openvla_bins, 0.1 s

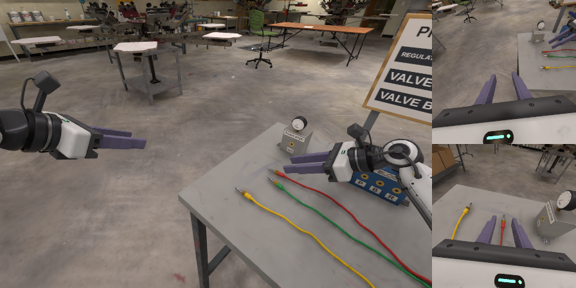R 240 65 621, -64 15 75, 62 -46 63, 44. L -205 -10 485, 46 6 89, 83 34 -45, 45. Base. Camera 491, 0 -80 -60

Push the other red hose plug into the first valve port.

126 130 131 128 128 128 87 128 128 128 128 128 128 89 128 128 128
